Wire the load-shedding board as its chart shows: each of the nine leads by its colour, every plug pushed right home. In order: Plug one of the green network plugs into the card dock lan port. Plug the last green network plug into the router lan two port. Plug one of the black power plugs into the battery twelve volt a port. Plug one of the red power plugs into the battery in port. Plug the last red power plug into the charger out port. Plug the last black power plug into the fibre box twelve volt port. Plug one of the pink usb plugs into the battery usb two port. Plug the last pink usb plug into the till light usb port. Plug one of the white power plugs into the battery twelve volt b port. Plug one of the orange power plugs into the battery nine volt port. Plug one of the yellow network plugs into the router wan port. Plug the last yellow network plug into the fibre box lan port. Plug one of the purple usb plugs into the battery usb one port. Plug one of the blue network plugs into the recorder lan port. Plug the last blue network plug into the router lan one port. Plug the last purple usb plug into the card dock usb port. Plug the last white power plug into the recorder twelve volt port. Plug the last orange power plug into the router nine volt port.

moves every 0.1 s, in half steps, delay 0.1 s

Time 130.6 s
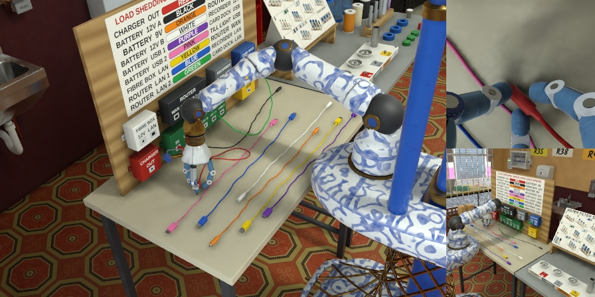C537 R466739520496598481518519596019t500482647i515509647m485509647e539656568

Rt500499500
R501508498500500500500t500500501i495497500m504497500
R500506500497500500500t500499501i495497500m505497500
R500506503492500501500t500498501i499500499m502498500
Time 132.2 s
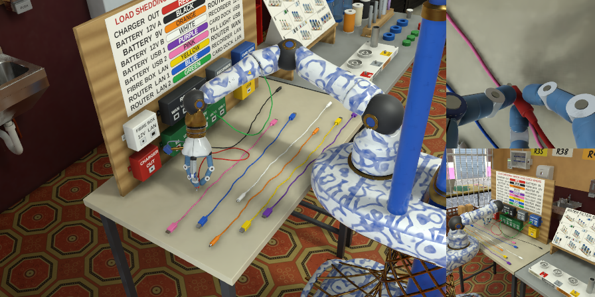C537 R466734520494595469517532593009t500487645i511505646m489505645e542658573

hold
Re501522508
Rm511498495e502548517
Re502558517
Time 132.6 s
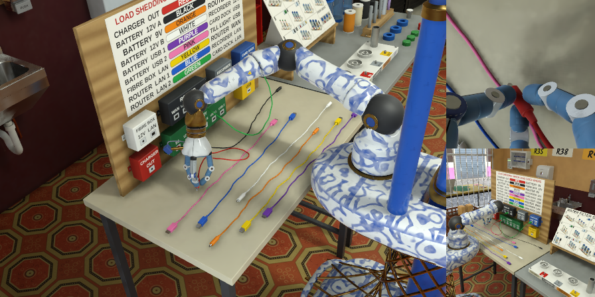C537 R466734520494595469517532593009t500486645i511505646m489505646e543659574

R499500502i489497494e503548512
Re499526504
hold
hold
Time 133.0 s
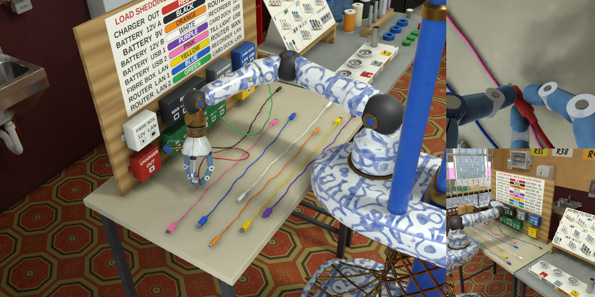C537 R466734520494595469517532593009t500487645i511505646m489505646e543669577

R500496500497506500500
R498494499495516504500t500508496i482493490m517494490
R497490500491530506500t500513493i477489485m523491485
R496486499485542506500i476489484
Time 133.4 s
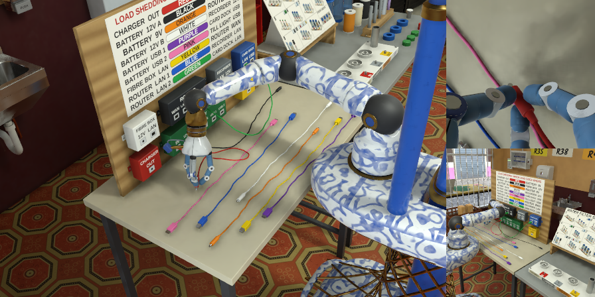C537 R466734520492594467522534591008t500487645i511505646m490505646e544669578

R493486500484550508500m523490485
R491486498486552509500
R490488497484554511500e533482520
R490490497486554512500m523491485e529476515
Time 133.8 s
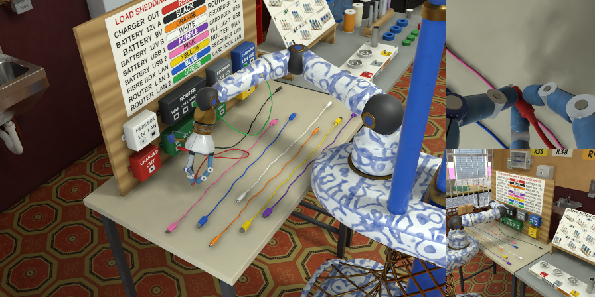C537 R464731520473589464550545574007t500488644i510505646m490505645e551666583

R488490496487552513500i476490484e519466505
R485492496489554514500e509456494
R484494495492556514500e499462489
R482494494493554515500e488480486
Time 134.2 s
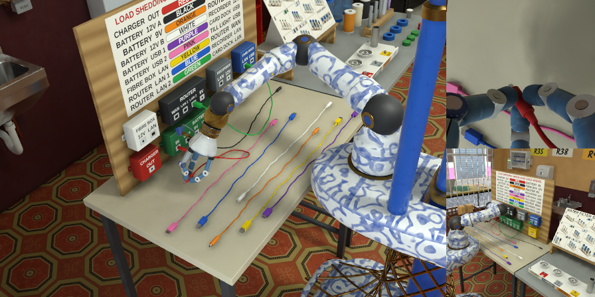C537 R460729519451582471569557545007t500488644i510505646m490505645e555659584

R479496494495556516500e478502486
R476496495497556518500m524492485
R472496497498556519500
R472496497499556517500
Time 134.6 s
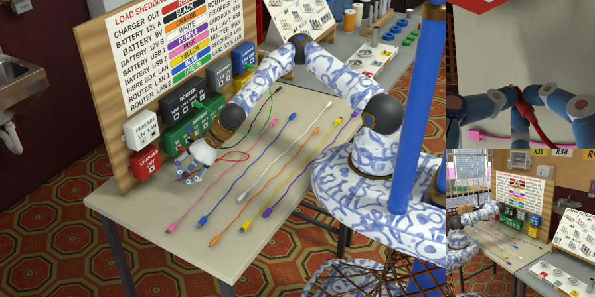C537 R455728519433574492573567512007t500488644i510505646m490505645e551658581

R471496498501558518500e438532453
R470498500504558518500i475491483m524491484e430532436
R470500502507558518500e429530425
R472502504508556516500
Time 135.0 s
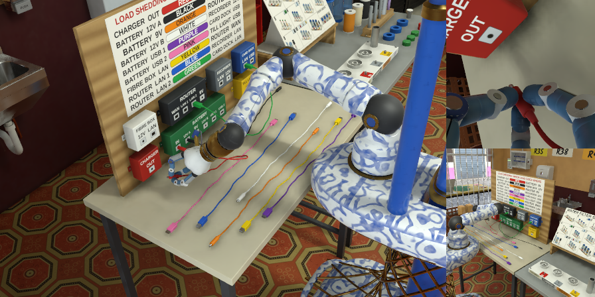C537 R449726519426564521562577483007t500489644i510505646m490506645e538664571

R472502507509546512500
R473502509507536508500
R480502510504522505500
R488500509
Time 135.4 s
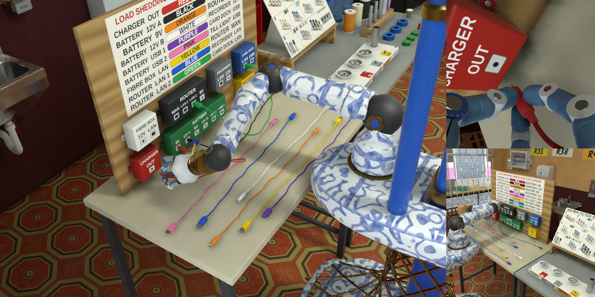C537 R442726521432555548545583468007t500489644i510505646m490506645e527669557

R495500506503502500500
hold
hold
hold
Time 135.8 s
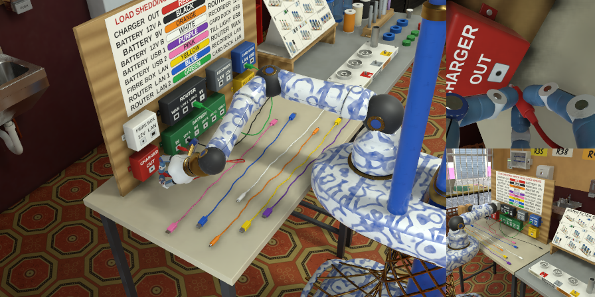C537 R441726522433554551543584467007t500489644i510505646m490506645e526669555

R495500504499502504500
R485500506500502507500t500510495i474491483m525491484
R480500510501502508500
R480500513500502507500
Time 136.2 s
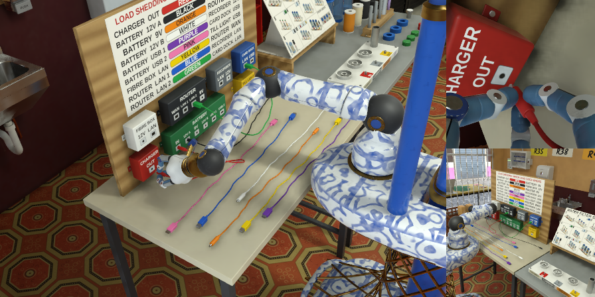C537 R438726523432552552540585467007t500489644i510505646m490506645e526670555

R484500511498502506500
R488500509
R491498506
R492498507t500509495i475491484m524492484
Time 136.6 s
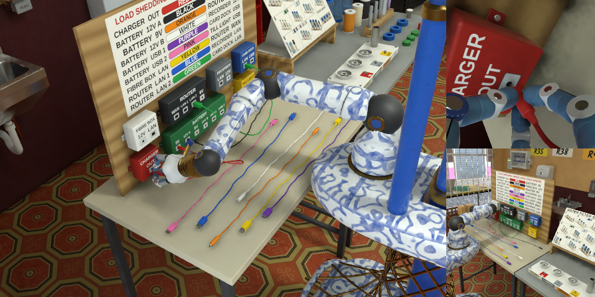C537 R435726525431550552537586466007t500489644i510506646m490506645e526671554

hold
hold
hold
R496500505
hold
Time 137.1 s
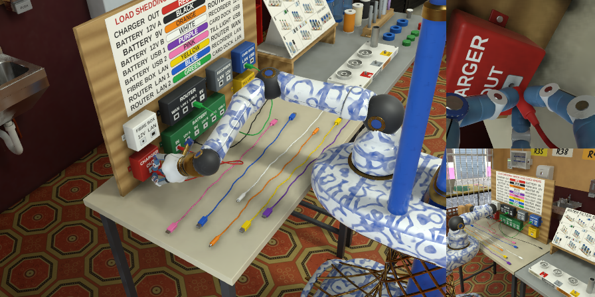C537 R435726525431550552537587466007t500489643i510507646m490506646e526671555

R495500506503500502500
R495500506505500506500
R494500508507500510500
R493502510507500510500
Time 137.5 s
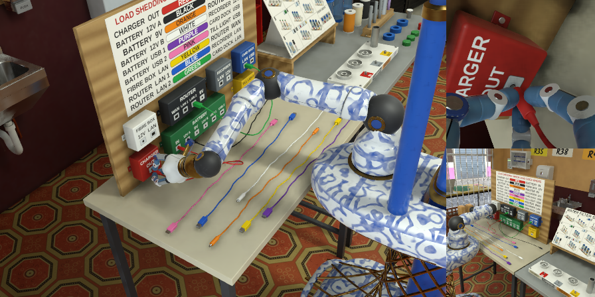C537 R435726526429546553534588468007t500490643i510507646m490507646e526671554

R491502508508500509500t500507496i475490483m525492484
R490500510507500508500
R489500511505500506500
R487500513t500506497
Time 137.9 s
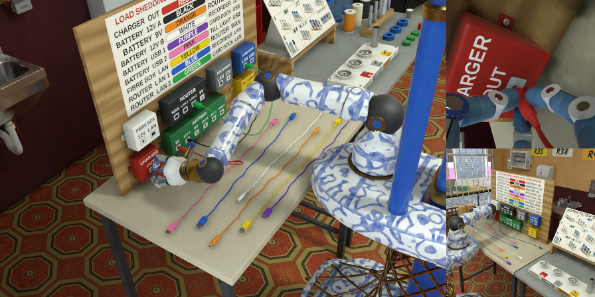C537 R434726526426540555529592473007t500491642i510508646m491508645e525672553

hold
Rt500505498
Ri476487483
hold
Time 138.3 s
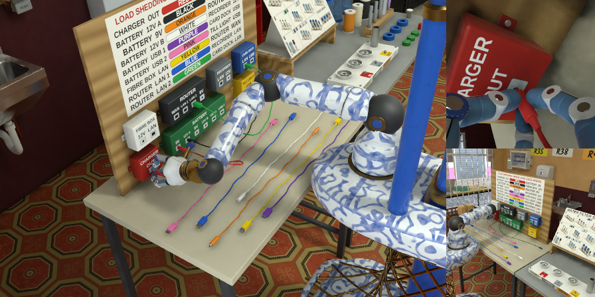C537 R434726526426539555528592473007t500491642i509509646m492509645e525672553

Rt500507497i471484478m528486479
R490498510t500510495i469483474m530484475
R489498511i469482473
R489498511
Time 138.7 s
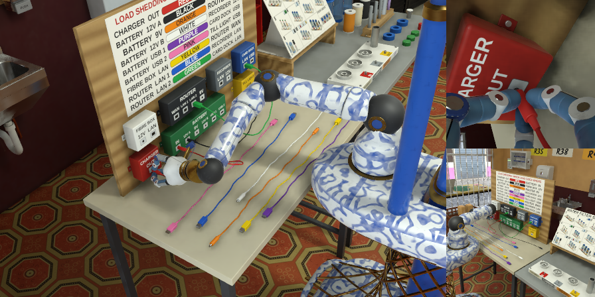C537 R434725526426539555528592473006t500491642i509509645m492509645e525672553

R487498513i470483476m530484475
hold
R485498513t500514491i473480477m526481478
R485500513
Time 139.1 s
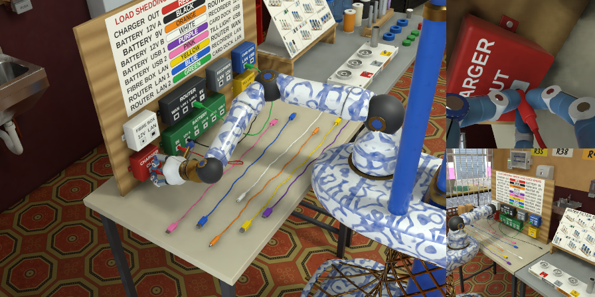C537 R434725527426539555528592473006t500491642i508509645m492509645e525672553

hold
hold
hold
R499502502500500500500
hold
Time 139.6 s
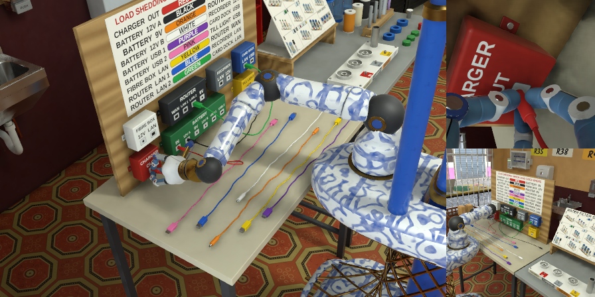C537 R433725527426539555528592473006t500491642i509508645m492508645e525672553

hold
Rt500516491i473483478m526483479
R500500500
hold
hold
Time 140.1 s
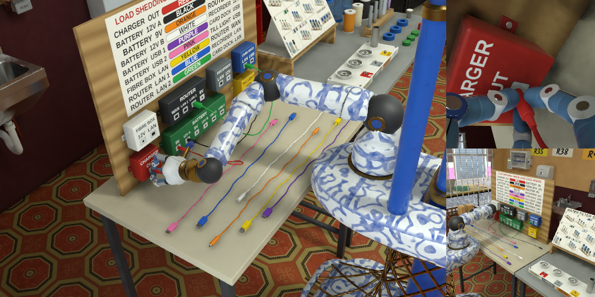C537 R433726527426539555528592473006t500490642i509507645m492507645e525672553

hold
Ri473484479m525485480
R495500504t500508496i486492492m513492492
R491498508t500499500i499500500m501500500
R490498510i501500500m499500500
Rt500498501i501500500m499500500
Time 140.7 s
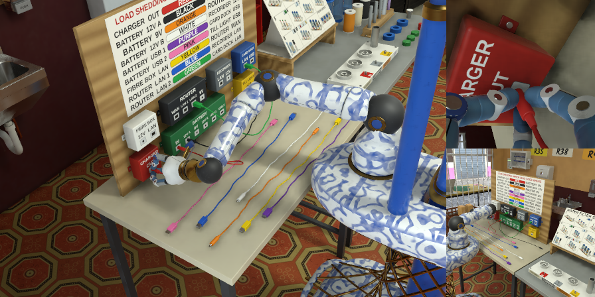C537 R433725527426539555528592473007t500490642i510508646m491508645e525672553

Rt500496501i501500499m498500499
Rt500494502i502500499m498500499
Rt500492502i503500499m497500499
Rt500491503
Rt500490504
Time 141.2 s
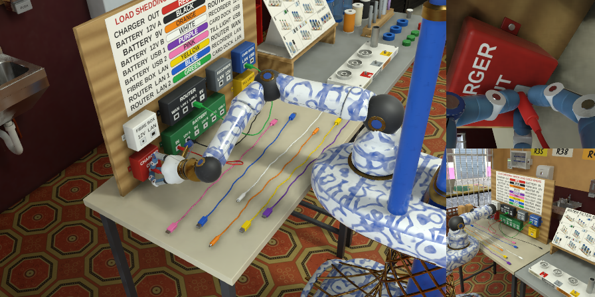C537 R432725528426539555528592473011t500490640i513509646m488509645e525672553

Rt500489505
R498498503t500488505
R498498503
R499498502t500487506
R499498502
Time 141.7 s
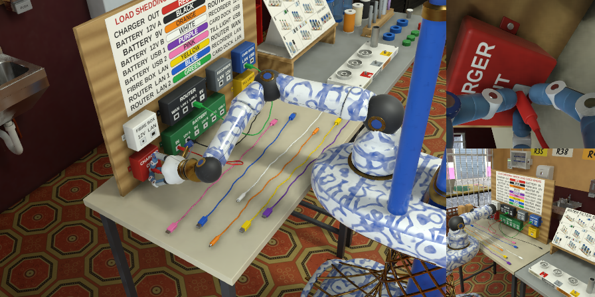C537 R433725528426539555528592473015t500487640i514509645m487509645e525672553

R499498502t500488506
R499498502t500488505i499500500
R500496503t500488505
R500496503t500489505
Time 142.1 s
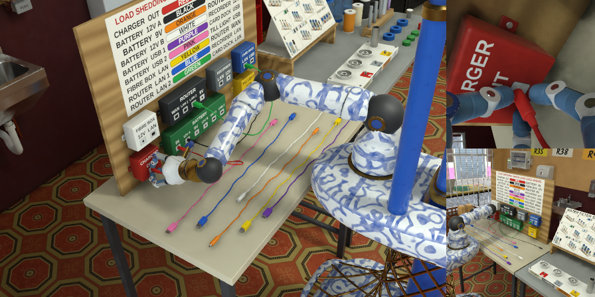C537 R433726527426539555528592473017t500484642i514509645m487509645e525672553

R502498501t500491504
R504498498
R510496493t500494502
R520494487t500497501
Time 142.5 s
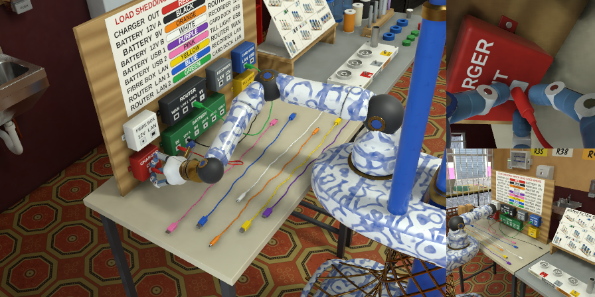C537 R434725527426539555528592473019t500480645i514509645m487509645e525672554

R534486486t500503500i503501501m498501501
R550474488498498499500t500504500i504502501m496502501
R566462503496494495500i505502501m495502501
R577450524495494494500t500501500m496501501
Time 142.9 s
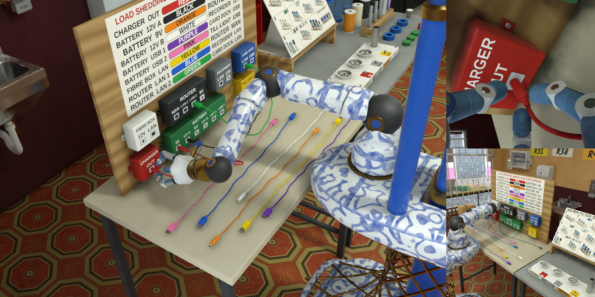C537 R441722524426539554529592473022t500478646i515510646m485510645e527669555

R584444542494496491500t500499501
R584444554494498491500
R581448565494502491500e581456572
R576454571494506488500
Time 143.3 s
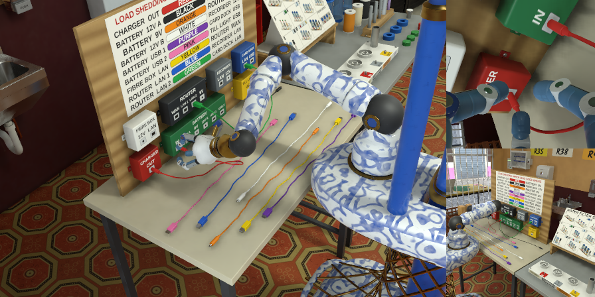C537 R459711531426545549535589471027t500479647i519511647m482511646e540657570

R574458577494510488500
R575458580494512488500
R575460583493514490500e600474547
R573464586491518488500e601482542
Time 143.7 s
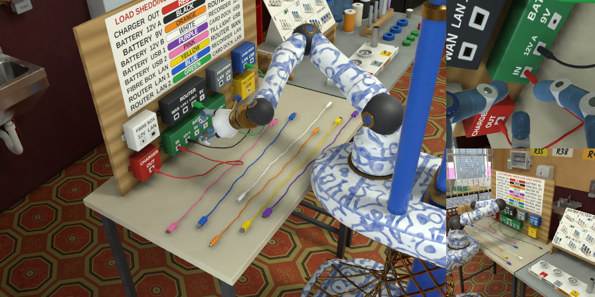C537 R476702547433553551540584464027t500478647i519511647m482511646e559649583

R570466589491520488500e600486534
R569468591491520488500e601488527
R568472592491522488500e598492520
R568474592490524490500e593496513
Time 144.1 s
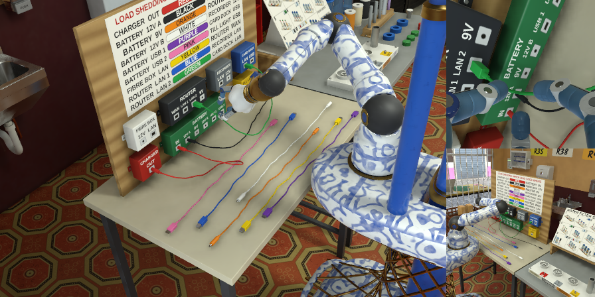C537 R492695566444562555541578453027t500478647i519511647m482511646e582646591

R565478593490524490500e587500508
R565482593490524490500e578504504
R562484593489528491500e567506501
R561488595487530490500e560504498
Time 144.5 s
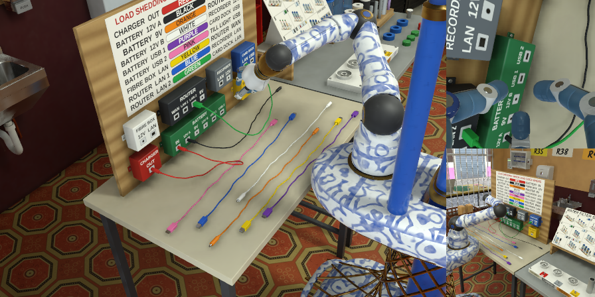C537 R507691587459570558538571441027t500478647i519511647m482511646e602646593

R560492596486530492500e551506496
R559496598486532492500e544508498
R557502599485534493500e528508499
R553510601482536494500e520510500
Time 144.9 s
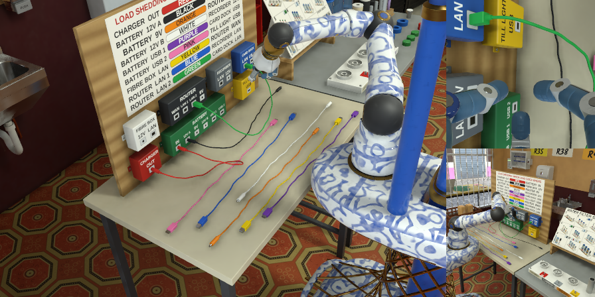C537 R521689608477579557526562426027t500478647i519511647m482511646e614648593

R551518602482540494500e505512504
R547524604481542495500e495516506
R541534604480544497500e481522511
R537546606480546500500e468530516
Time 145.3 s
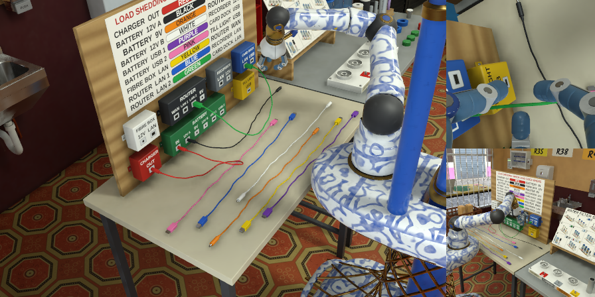C537 R533693630496588548505548413027t500478647i519511647m482511646e616651594

R526558601479546501500e457538517
R518568595480546503500
R507578586482546504500
R498586579482544507500
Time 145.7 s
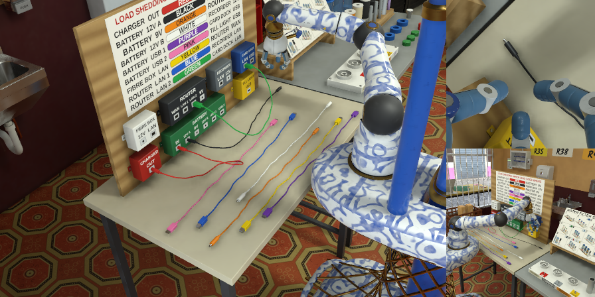C537 R540705652509595531472532409027t500478647i519511647m482511646e606659597

R493584565485538506500
R491574548491530506500
R491552528498518503500
R494522511502506501500
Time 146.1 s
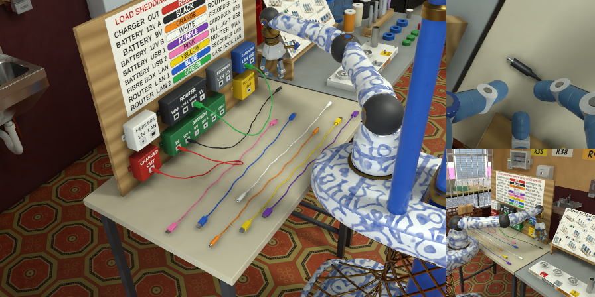C537 R539722666511598515446519418027t500478647i519511647m482511646e589669599

hold
hold
hold
hold
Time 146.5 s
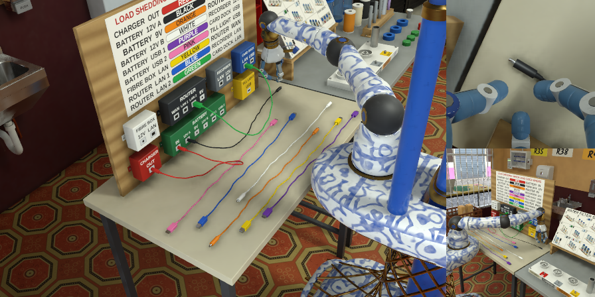C537 R539725667511598515444519420027t500478647i519511647m482511646e587671598

R499506502500502500500
R500512503
hold
R500502500
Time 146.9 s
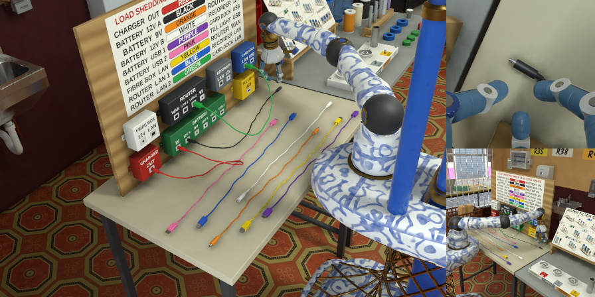C537 R539726668511598515443519420027t500478647i519511647m482511646e587671598

hold
hold
R500502500t500502500i499499500m501499500
R501504498t500510496i489493495m511494495
R502506497t500502500i498499500m501499500
